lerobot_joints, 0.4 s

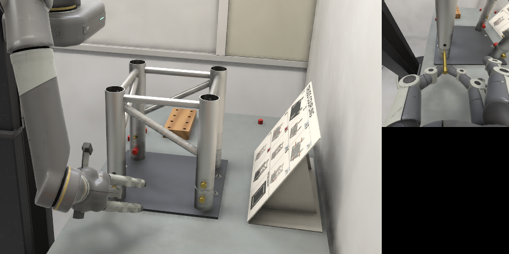R joints 76 83 11 76 -18 91 -101, 277 -296 103, 4 85 -53, 100 -4 0, 9, tips 0 -18 175, 30 94 176, 0 14 177, -30 95 176. Torso joints 980. Base. Camera 628 -1359 775, -12 91 -41, 99 15 4
{"j1.pos": 76.3, "j2.pos": 82.7, "j3.pos": 10.6, "j4.pos": 76.4, "j5.pos": -17.8, "j6.pos": 91.0, "j7.pos": -100.7, "grip.pos": 6, "thumb_x.pos": 0.0, "thumb_y.pos": -17.6, "thumb_z.pos": 174.6, "index_x.pos": 30.3, "index_y.pos": 94.4, "index_z.pos": 176.4, "middle_x.pos": 0.0, "middle_y.pos": 14.3, "middle_z.pos": 177.1, "ring_x.pos": -30.3, "ring_y.pos": 94.9, "ring_z.pos": 176.1, "t1.pos": 979.6, "forward.pos": 0.0, "left.pos": 0.0, "turn_left.pos": 0.0}

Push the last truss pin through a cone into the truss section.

{"j1.pos": 76.0, "j2.pos": 82.4, "j3.pos": 10.7, "j4.pos": 79.3, "j5.pos": -16.2, "j6.pos": 87.4, "j7.pos": -99.2, "grip.pos": 0, "thumb_x.pos": 0.0, "thumb_y.pos": 4.2, "thumb_z.pos": 164.6, "index_x.pos": 30.3, "index_y.pos": 94.5, "index_z.pos": 175.8, "middle_x.pos": 0.0, "middle_y.pos": -19.5, "middle_z.pos": 159.0, "ring_x.pos": -30.3, "ring_y.pos": 94.7, "ring_z.pos": 176.2, "t1.pos": 979.6, "forward.pos": 0.0, "left.pos": 0.0, "turn_left.pos": 0.0}
